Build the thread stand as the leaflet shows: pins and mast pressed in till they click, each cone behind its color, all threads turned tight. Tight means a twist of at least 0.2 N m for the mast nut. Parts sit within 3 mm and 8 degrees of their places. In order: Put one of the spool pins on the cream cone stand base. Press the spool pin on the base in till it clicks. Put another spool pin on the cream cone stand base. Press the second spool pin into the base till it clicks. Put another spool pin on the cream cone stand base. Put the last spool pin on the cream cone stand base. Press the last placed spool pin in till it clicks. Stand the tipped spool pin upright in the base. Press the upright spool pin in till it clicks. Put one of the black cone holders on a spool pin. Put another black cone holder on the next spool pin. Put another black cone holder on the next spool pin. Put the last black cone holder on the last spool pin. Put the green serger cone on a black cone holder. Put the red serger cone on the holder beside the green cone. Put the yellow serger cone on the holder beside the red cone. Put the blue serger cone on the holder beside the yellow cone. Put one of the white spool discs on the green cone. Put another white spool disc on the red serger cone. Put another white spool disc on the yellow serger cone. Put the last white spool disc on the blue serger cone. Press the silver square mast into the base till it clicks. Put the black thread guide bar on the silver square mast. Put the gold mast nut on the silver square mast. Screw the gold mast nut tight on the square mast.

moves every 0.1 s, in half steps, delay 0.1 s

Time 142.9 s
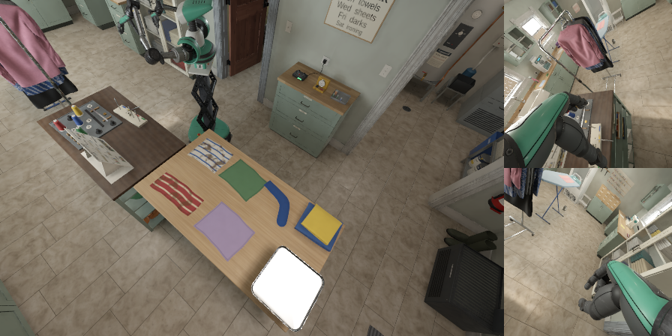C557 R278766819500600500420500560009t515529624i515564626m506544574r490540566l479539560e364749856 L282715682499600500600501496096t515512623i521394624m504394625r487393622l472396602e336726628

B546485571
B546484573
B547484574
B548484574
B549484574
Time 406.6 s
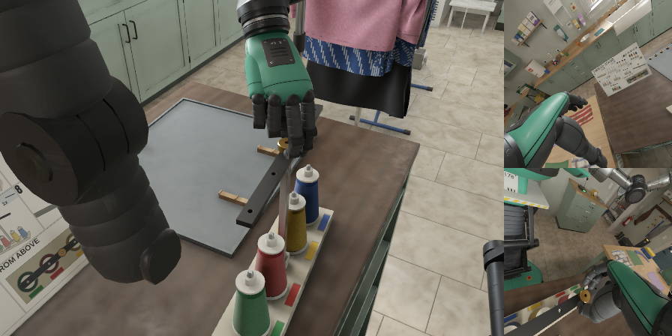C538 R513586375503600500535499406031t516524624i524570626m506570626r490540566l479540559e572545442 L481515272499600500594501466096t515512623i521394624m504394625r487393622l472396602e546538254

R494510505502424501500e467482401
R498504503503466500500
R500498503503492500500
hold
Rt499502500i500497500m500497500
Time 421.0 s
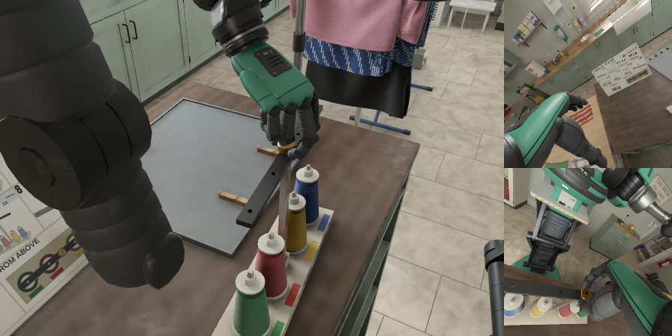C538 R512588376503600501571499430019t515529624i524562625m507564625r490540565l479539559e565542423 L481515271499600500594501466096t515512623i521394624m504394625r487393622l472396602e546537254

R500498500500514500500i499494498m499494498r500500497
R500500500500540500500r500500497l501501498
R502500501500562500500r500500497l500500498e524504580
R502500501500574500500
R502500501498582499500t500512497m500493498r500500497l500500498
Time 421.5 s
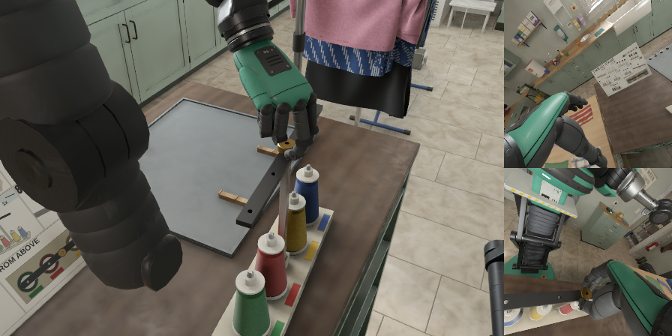C538 R512588376503600501552499415018t515529624i523562625m506563625r490540561l479540555e568543432 L481515271499600500594501466096t515512623i521394624m504394625r487393622l472396602e546537254

R500498500497588500500t501513496i499494498m500493497l500501498e547492589
R503498500497592500500t501514496m500492497r500501498l500501498
R503498500498596499500l500501498
R503498500498596499500r499501499e544456553
R501500498498594499500r499501499l500501499
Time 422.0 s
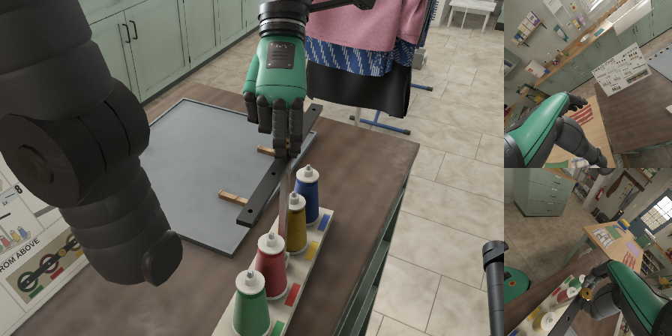C538 R512588376503600499477500403017t514530624i523561625m506563625r491541558l479540552e579540453 L481515271499600500594501466096t515512623i521394624m504394625r487393622l472396602e545538254

R503500500500590500500
R500500500500588500500
R499500502500586500500r500501499e502456490
R498500503500588500500
R498500503501594498500
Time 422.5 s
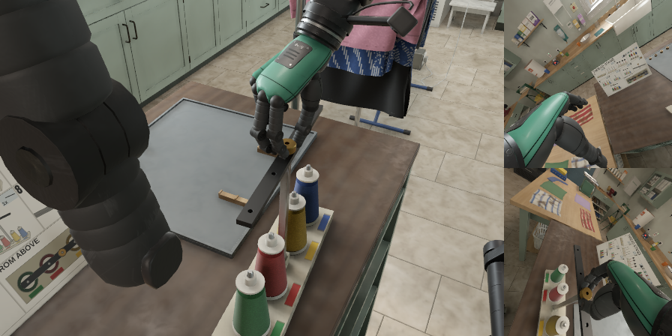C538 R512588376501600497414499449017t514530624i523561625m506564625r490542557l478541551e584526456 L481515271499600500594501466096t515512623i521394624m504394625r487393622l472396602e546538254

R499500504501598498500
R503498502503596500500
R504498501503590500500
R504498501501584498500
R504498501500578500500
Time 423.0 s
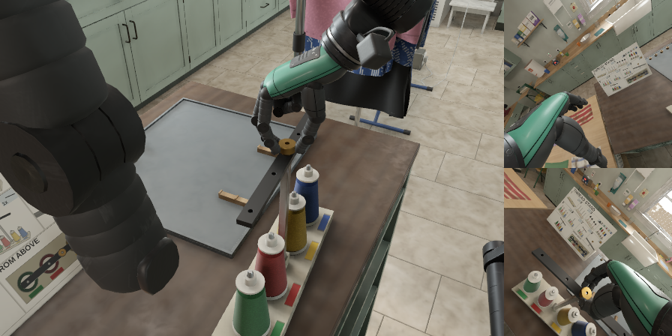C538 R511588376498600497404499528017t515530624i523562625m506564625r490542556l478541551e577521444 L480515271499600500594501466096t515512623i521394624m504394625r487393622l472396602e545538254

R504498501500570500500e472496439
R504498501501546498500
R504498501501520498500
hold
hold
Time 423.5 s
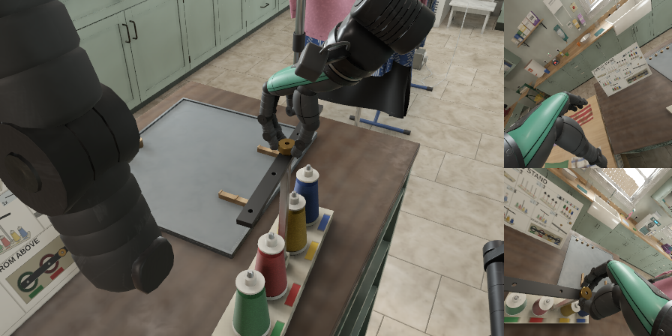C538 R511587376497600499429499570017t515530624i523562625m506564626r490542556l478541551e571521433 L480515271499600500594501466096t515512623i521394624m504394625r487393622l472396602e546538254

Rt500511497i499494499m500492497r500501500
Rt500505499i500498500m500497499
Rt499500500i500500499m500501500r500499500
R503498500498496499500t500499500i500501500r500499500
Rt500498500i500502500m500502500
R502498501500490500500t500498500i499502500m500502500
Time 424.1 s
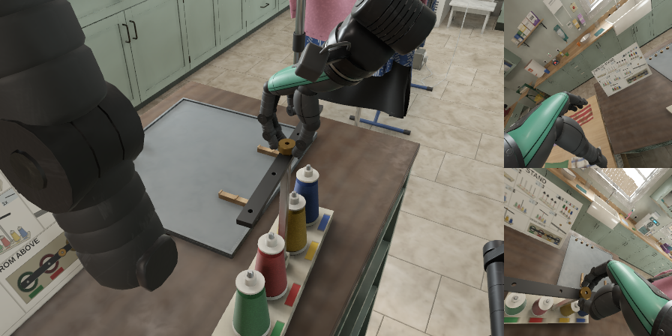C538 R512587376497600499429499570020t516529624i524564625m507565626r490542556l478541551e571521433 L480515271499600500594501466096t515512623i521394624m504394625r487393622l472396602e546538254

R504496501500460500500t500496500i499504500m500505500
R504492501500424500500i500505500r500498503l501498502
R503492502500404500500t500497500r500499506l501498505e543500581
R499496504499398502500r500499505e545510578
R495496504499398502500
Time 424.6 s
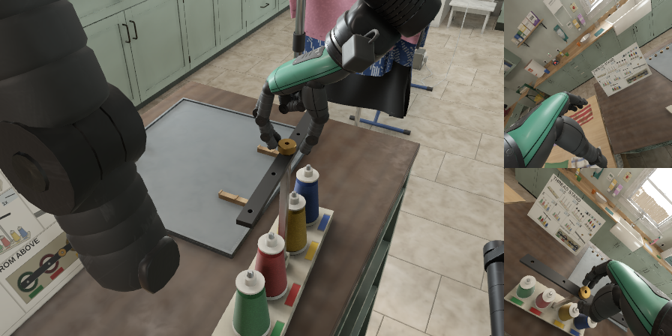C538 R512586376499600498405499532030t516525624i524570626m507570626r490540559l479540553e576521444 L481515271499600500594501466096t515512623i521394624m504394625r487393622l472396602e546538254

R492496501499398502500r500500502l500500502e536526557
R490496500497404500500r500500502
R490498500496410502500m500499499r500500502l500500502
R497500498498412503500r500500502l500500502
R505498493498410503500r500500502
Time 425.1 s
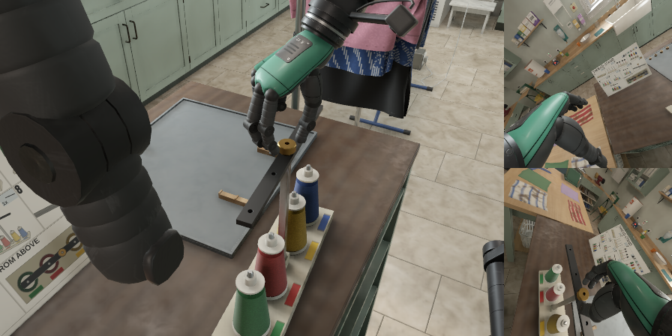C538 R511586376502600498414500449031t515524624i524570626m507570626r490540564l479539557e584527456 L481515271499600500594501466096t515512623i521394624m504394625r487393622l472396602e545538254

R508500496499406502500l500500501
R503508502500402500500r500500501e471556472
R500512507497416500500e470542467
R498508503497452500500e482522477
hold
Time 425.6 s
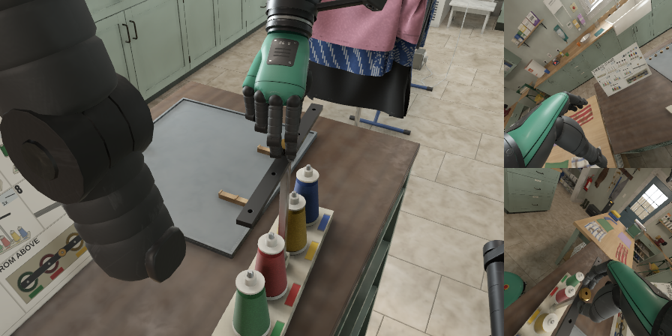C538 R512588376502600498478499402031t515524624i524570626m507569625r490540566l478539559e579540453 L481515272499600500594501466096t515512623i521394624m504394625r487393622l472396602e546538254

hold
hold
hold
Rt500502500i500497500m500498500
R500500500t500505500i500494500m500496500
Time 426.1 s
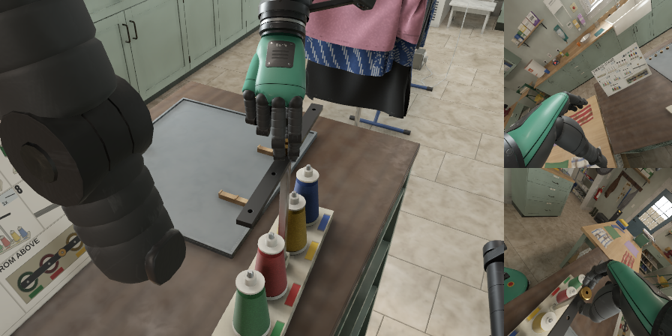C538 R512588376502600498485499401031t515524624i524570626m507569625r490540566l478539559e578541452 L481515272499600500594501466096t515512623i521394624m504394625r487393622l472396602e546538254

Ri500494500m500496500
Rt499505500i500494500m500496500
Rt499504500i500494500m500495500
Rt500502500i500496500m500501500
Rt501510497i499495498m499496498r500500499
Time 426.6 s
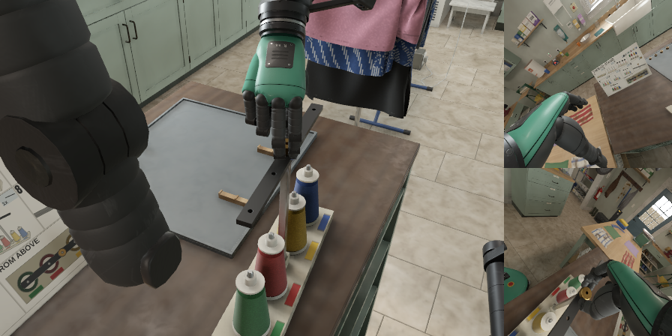C538 R512588376503600498484499401020t515529625i524563626m507565625r490540566l478539559e578541452 L481515271499600500594501466096t515512623i521394624m504394625r487393622l472396602e546538254

Rt502521493i498490496m499490496r500500497l501500498
R500500500500502500500t503523491i498489495m499488495
R500498500500520500500t502520493i498490496m500490496r500500497l501501497
R500498500500540500500t502521493i498489497m500489496r500500497
R503498500500558500500t502521492i498488496l501500498
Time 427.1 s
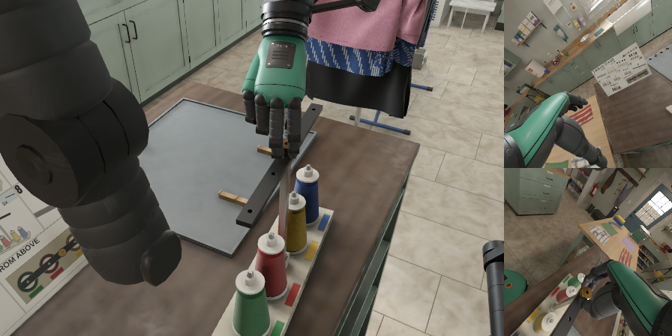C538 R512588376503600498475499403016t515532624i524562625m506564625r490540562l479540556e579541452 L481515271499600500594501466096t515512623i521394624m504394625r487393622l472396602e545538254

R503498500498566499500t503522492m500488496r500500497l500500498
R501498498498572499500t503524491i497487496m499487495l500500498e522450518
R501498498498574499500t504527489i497486495m499485494r500501497l500500498
R501500498501574498500t504529488i497485494m499485493l500501498
R498500499500572497500r500501498l500501498
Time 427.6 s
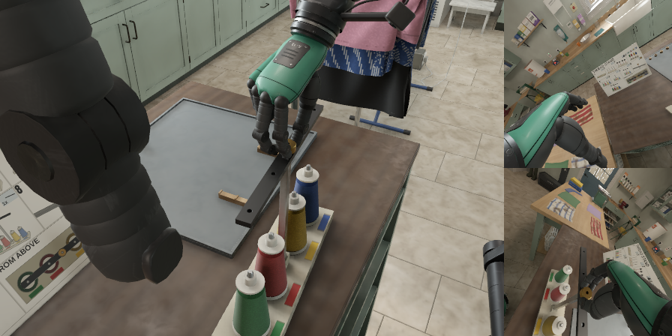C538 R512588376501600497425499434015t514532624i524561626m505564625r490541558l479540553e584531458 L481515272499600500594501466096t515512623i521394624m504394625r487393622l472396602e546538254

R500498500498566499500t505529488
R502498501500558500500m500486494r499501499l500501499e492470480
R502498501500538500500
hold
Rt507529488r500501499
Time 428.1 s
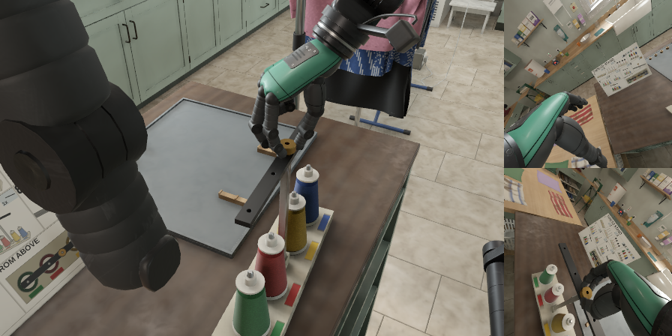C538 R512588376499600496403498475015t513532624i525560625m505564625r490542557l478542551e583523454 L481515271499600500594501466096t515512623i521394624m504394625r487393622l472396602e545538254

hold
hold
hold
R499498502500520500500
R499498502501540498500t508529488i496485494
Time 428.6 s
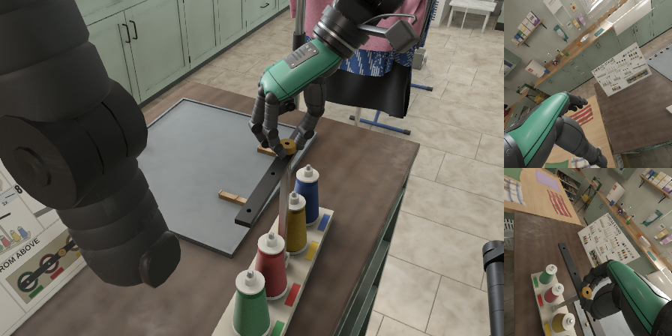C538 R512588376499600496403499476015t513532624i525560625m506564625r490542556l478542551e583523454 L481515271499600500594501466096t515512623i521394624m504394625r487393622l472396602e545538254

R502498501501552498500
R502498501500556500500
R502498501500556500500e477484459
R502498501501550498500
R502498501501530498500
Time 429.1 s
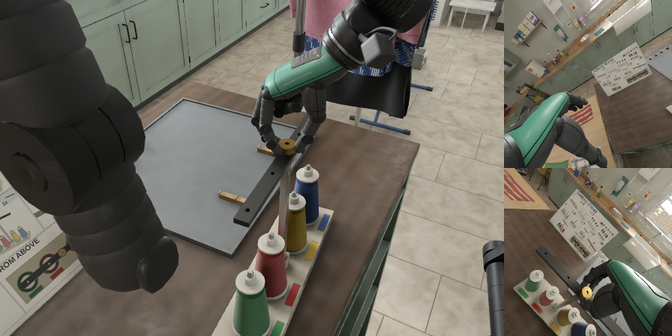C538 R512588376498600497402499522015t513532624i525561625m506564625r490542556l478542551e578520447 L480515271499600500594501466096t515512623i521394624m504394625r487393622l472396602e546538254

R502498501500512500500
hold
Rt510529488i496484494
R502498504500502500500
R500498503500514500500
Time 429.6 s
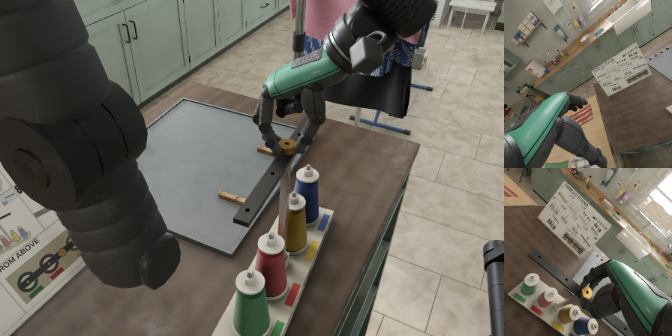C538 R512588376498600497405499531014t513532624i525560625m506564625r490542556l478542551e576520443 L481515271499600500594501466096t515512623i521394624m504394625r487393622l472396602e546538254

R502498501501528498500 L502498501
R502498501501536498500
R502498501500534500500t511529487i495483493
R502498501500524500500
hold
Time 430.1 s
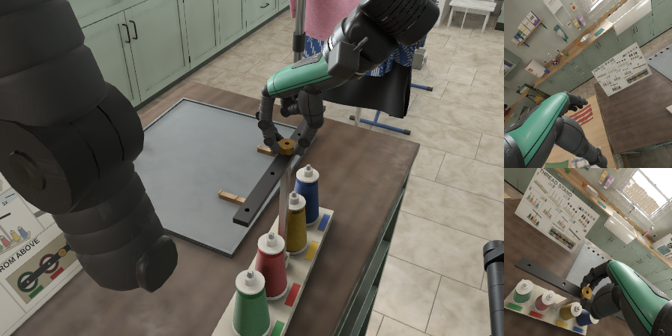C538 R512588375497600498415499552014t512533624i525560625m506564625r490542556l478542551e574520438 L480515271499600500594501466096t515512623i521394624m504394625r487393622l472396602e546538254

hold
Rt510522491i497487495m500488495
Rt503508498i499496499m500496499
Rt500499500i500501500m500501500
Rt500499500i499502500m500501500
Rt501498500i499502500m500502500
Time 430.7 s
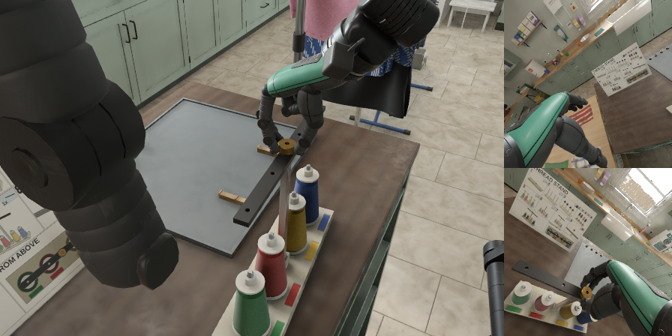C538 R512588375497600498416499554017t512531624i526561626m506565625r490542556l478542551e573520437 L480515271499600500594501466096t515512623i521394624m504394625r487393622l472396602e546538254

Rt501498500i499501500m500502500
Rt501494500i500505499m500505500r500499501l500499501
Rt501492500i499508499m500506500r500497503l500500503
Rt502494500i499508499m500504500r500498506l501498505
Ri499504500m500501500l500499503
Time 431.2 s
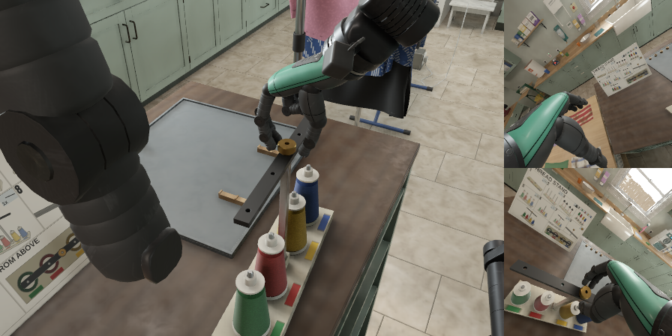C538 R512588376497600498416499554032t513524624i525570625m506572625r490540558l478541553e573520437 L481515272499600500594501466096t515512623i521394624m504394625r487393622l472396602e546538254

R500498500i499500500r500500503
Rr500500502l501499503
Rr500500502
Rr500500502
Rr500500502l500500502
Rt500496500i500504500m501504500r500500502
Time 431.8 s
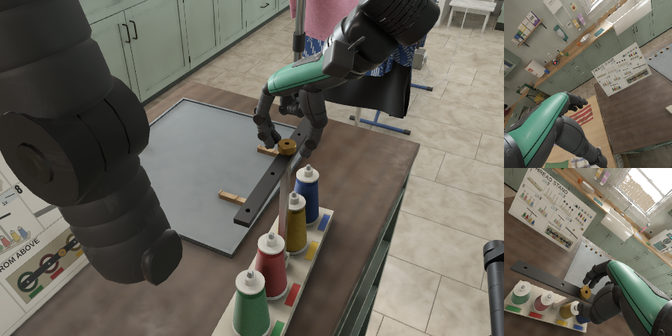C538 R512587376497600498416499554035t515522624i524572625m506572625r490540564l479539558e573520437 L481515271499600500594501466096t515512623i521394624m504394625r487393622l472396602e546538254

R500496500t500491500i500509500m501509500
R500490500t500488500i500512500m500512500e502490497
R500474500e507482500
R504458501
R512438504500504500500
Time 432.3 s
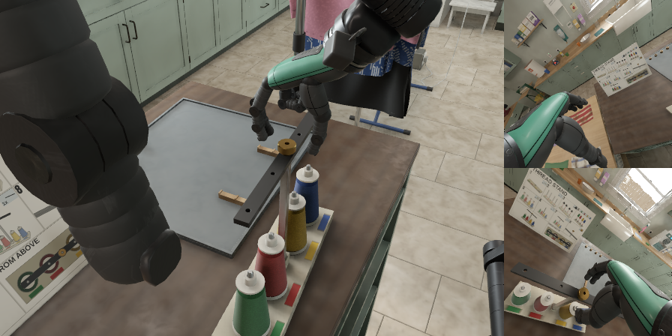C538 R512584376497600498416499554058t514510624i524584625m506584625r490540566l479539560e574518437 L481515271499600500594501466096t515512623i521394624m504394625r487393622l472396602e546538254

R525430506500508500500
R552446512500518500500
R579472519501528498500e522470513
R592486523501534498500
R593488524501534498500
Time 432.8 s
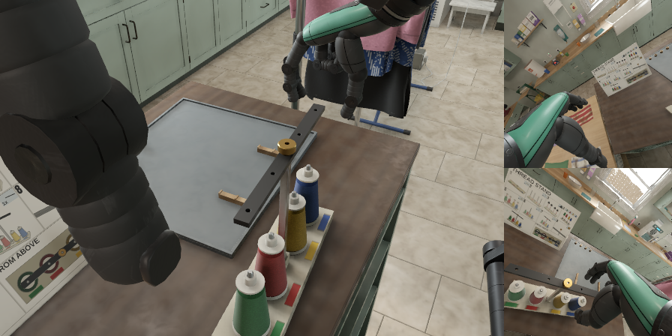C538 R524572379497600498425499566060t514510624i524584625m506584625r490540566l479539560e578511440 L481515271499600500594501466096t515512623i521394624m504394625r487393622l472396602e545538254

R590490522501532498500e520474509
R583490521501530498500e529456501
R567494515500526497500e530450492
R548496512500518497500e527458490
R525498506501510498500e516474492
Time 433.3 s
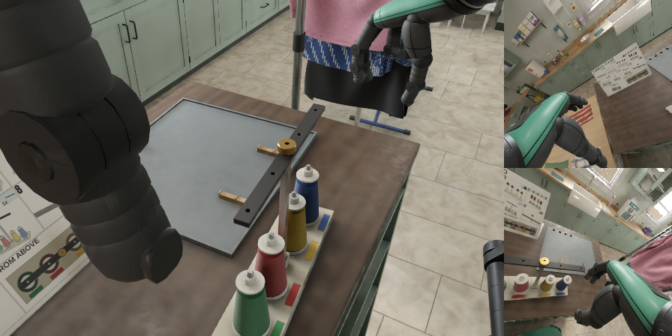C538 R544569383496600499444499583060t514510624i524584625m506584625r490540566l479539560e585502442 L481515272499600500594501466096t515512623i521394624m504394625r487393622l472396602e546538254

R508498503501504498500
hold
hold
hold
hold
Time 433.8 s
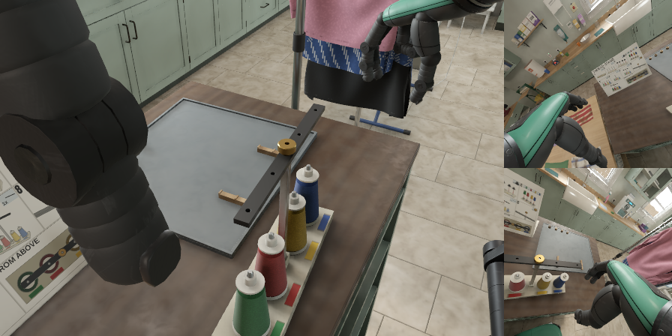C538 R546569384497600499447499584060t514510624i524584625m506584625r490540566l479539560e587499441 L481515271499600500594501466096t515512623i521394624m504394625r487393622l472396602e546538254

hold
hold
hold
hold
hold
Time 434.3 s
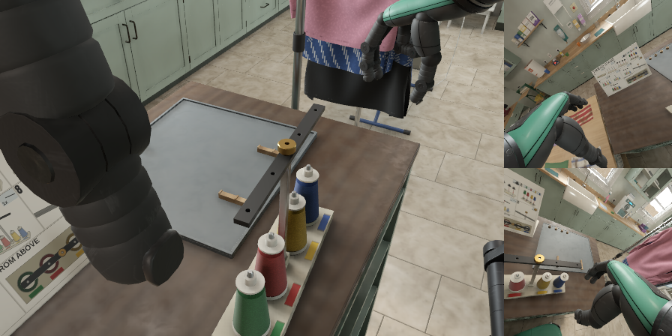C538 R546569384497600499446499584060t514510624i524584625m506584625r490540566l479539560e587499441 L481515271499600500594501466096t515512623i521394624m504394625r487393622l472396602e546538254

hold
hold
hold
hold
hold
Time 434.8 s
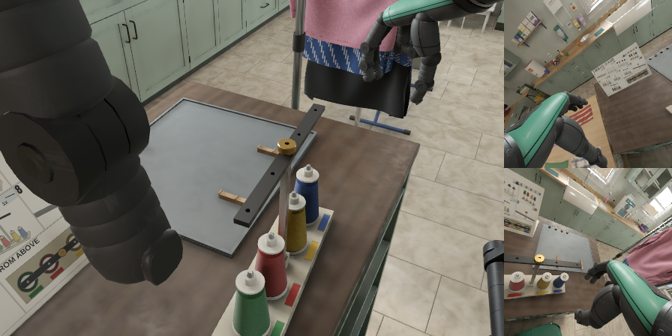C538 R546569384497600499446499584060t514510624i524584625m506584625r490540566l479539560e587499441 L481515271499600500594501466096t515512623i521394624m504394625r487393622l472396602e546538254

done
